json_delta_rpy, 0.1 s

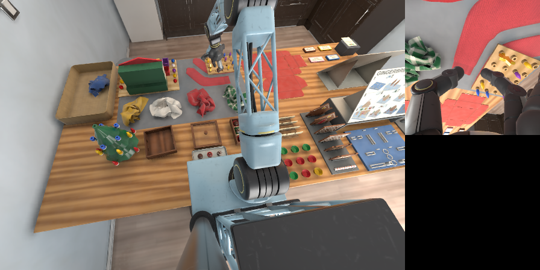R 866 -44 917, 11 -17 -98, 95 32 5, 33, tips 0 -29 176, 30 124 157, 0 27 178, -30 125 157. Base. Camera 1 194 1655, 43 -7 -90, -16 -99 0

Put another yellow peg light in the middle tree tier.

{"arm": {"position": {"x": 16.5, "y": -19.9, "z": -4.7}, "rotation": {"roll": 0.7, "pitch": 0.3, "yaw": 6.1}}}
